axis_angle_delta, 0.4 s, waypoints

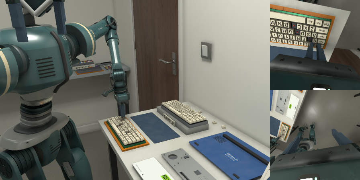R 330 -254 552, 0 0 -100, 0 -100 0, 110. L 154 393 55, 1 2 -100, -66 75 1, 12. Base. Camera 751 -693 599, -41 86 -32, 91 41 -6

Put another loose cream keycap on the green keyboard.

right position: 0.0 0.0 -0.1
left position: 5.5 6.3 4.6; rotation: 0.10 -0.05 -0.99 37.8; gripper: 2.8
base: 0.0 0.0 0.0
